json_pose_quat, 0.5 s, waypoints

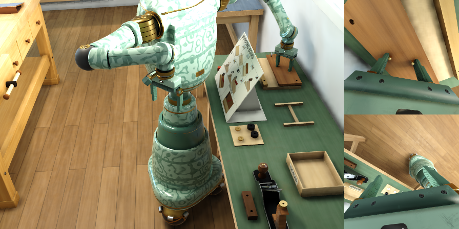R 329 -380 298, -1 0 -100, -99 -15 1, 110. L 282 530 50, 0 0 -100, -100 -4 0, 67. Base. Camera 1265 -1197 1157, -60 54 -59, 69 72 -4
{"right": {"position": [0.329, -0.380, 0.298], "rotation": [0.004, 0.759, -0.651, -0.004], "gripper": 0.110}, "left": {"position": [0.282, 0.530, 0.050], "rotation": [0.001, -0.720, 0.694, 0.002], "gripper": 0.067}, "base": [0.000, 0.000, 0.000]}

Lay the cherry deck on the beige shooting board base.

{"right": {"position": [0.329, -0.380, 0.299], "rotation": [0.005, 0.761, -0.649, -0.004]}, "left": {"position": [0.282, 0.530, 0.044], "rotation": [0.001, -0.720, 0.694, 0.003], "gripper": 0.057}, "base": [0.000, 0.000, -0.001]}
